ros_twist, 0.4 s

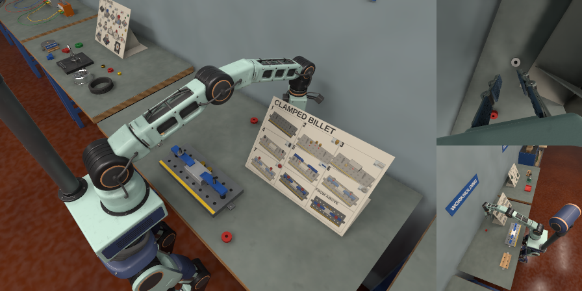R 710 -121 64, 0 1 -100, -74 -67 0, 44. Base. Camera -43 -572 869, 43 54 -73, 73 -68 -7

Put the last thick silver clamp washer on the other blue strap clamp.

twist: {linear: {x: -0.008, y: -0.061, z: -0.056}, angular: {x: 0.00, y: 0.01, z: 0.09}}
gripper: {position: 0.044}
cmd_vel: {linear: {x: 0.000, y: 0.000}, angular: {z: 0.000}}
